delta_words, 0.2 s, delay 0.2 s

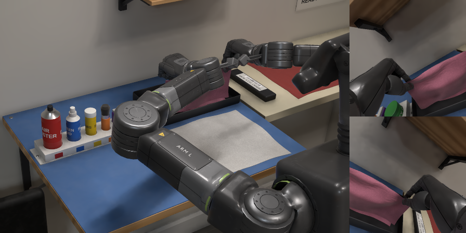R 195 758 1501, -33 86 38, -44 -50 75, 0, tips 15 41 126, 16 54 126, 6 45 63, -10 43 56, -22 42 51. L 35 758 1395, -22 87 45, 51 49 -70, 0, tips 15 -38 126, 16 -52 126, 6 -45 63, -10 -43 56, -22 -42 51. Base. Camera 880, 3 53 85, 100 -5 0

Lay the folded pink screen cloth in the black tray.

R left 24 down 44 away 36 tipaway 0t502523491i504477490m500499501r500500500l500500500 L left 24 down 44 away 35 tipaway 0t502478492i504519492m500500500r500500500l500500500 B500500500
